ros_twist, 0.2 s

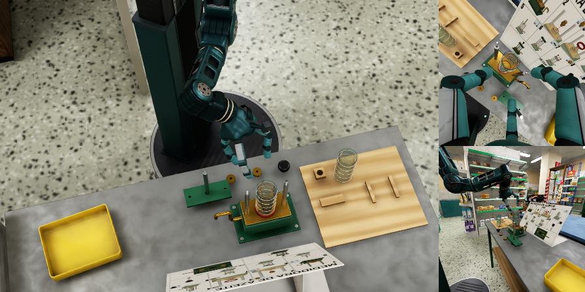R 314 -383 259, 45 -30 -84, -59 -81 -3, 78, tips 0 -48 152, 41 24 152, -41 24 152. Base. Camera 599 -1050 1668, -23 42 -88, 90 42 -4

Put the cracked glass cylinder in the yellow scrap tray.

twist: {linear: {x: 0.099, y: -0.026, z: -0.127}, angular: {x: -0.17, y: -0.06, z: 0.37}}
gripper: {position: 0.082}
thumb: {thumb_x: 0.000, thumb_y: 0.000, thumb_z: 0.000}
index: {index_x: 0.000, index_y: 0.000, index_z: 0.000}
middle: {middle_x: 0.000, middle_y: 0.000, middle_z: 0.000}
cmd_vel: {linear: {x: 0.000, y: 0.000}, angular: {z: 0.00}}
